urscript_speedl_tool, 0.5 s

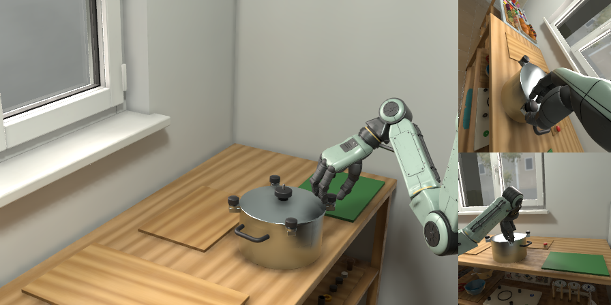R 285 723 1521, -17 97 15, -93 -11 -35, 32, tips 19 30 149, 31 82 151, 8 82 149, -13 48 80. Base. Camera 1662, 1 37 93, 100 -2 0

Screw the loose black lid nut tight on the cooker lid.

speedl(in_tool([-0.001, 0.001, 0.000, 0.02, -0.02, 0.11]), a=5)
rq_move(208)
set_thumb([0.001, 0.010, 0.000])
set_index([0.000, -0.014, -0.002])
set_middle([0.000, -0.010, 0.000])
set_ring([0.000, 0.000, 0.000])
set_base([0.000, 0.000, 0.000])
